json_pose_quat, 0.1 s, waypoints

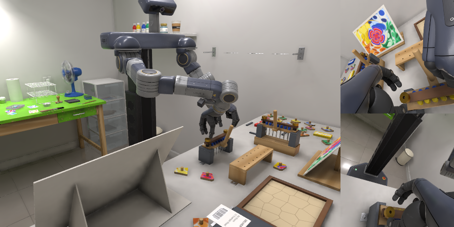R 469 -76 135, 0 0 -100, -92 39 0, 36, tips 15 21 124, 24 72 125, 6 72 125, -10 40 66, -21 39 60. L 472 70 135, 0 0 -100, -96 -29 0, 35, tips 15 -22 124, 23 -72 125, 6 -72 125, -10 -40 66, -21 -39 60. Base. Camera 1007 -827 509, -69 66 -29, 70 72 -1
{"right": {"position": [0.469, -0.076, 0.135], "rotation": [0.002, -0.552, 0.834, 0.000], "gripper": 0.036, "thumb": [0.015, 0.021, 0.124], "index": [0.024, 0.072, 0.125], "middle": [0.006, 0.072, 0.125], "ring": [-0.010, 0.040, 0.066], "little": [-0.021, 0.039, 0.060]}, "left": {"position": [0.472, 0.070, 0.135], "rotation": [0.002, -0.803, 0.596, 0.000], "gripper": 0.035, "thumb": [0.015, -0.022, 0.124], "index": [0.023, -0.072, 0.125], "middle": [0.006, -0.072, 0.125], "ring": [-0.010, -0.040, 0.066], "little": [-0.021, -0.039, 0.060]}, "base": [0.000, 0.000, 0.000]}

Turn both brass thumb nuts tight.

{"right": {"position": [0.469, -0.076, 0.131], "rotation": [0.003, -0.548, 0.836, -0.002], "gripper": 0.033, "thumb": [0.015, 0.024, 0.124], "index": [0.023, 0.070, 0.125], "middle": [0.006, 0.070, 0.125], "little": [-0.021, 0.039, 0.059]}, "left": {"position": [0.472, 0.070, 0.131], "rotation": [0.001, -0.801, 0.598, -0.002], "gripper": 0.034, "thumb": [0.015, -0.024, 0.124], "ring": [-0.010, -0.040, 0.065], "little": [-0.021, -0.039, 0.059]}}
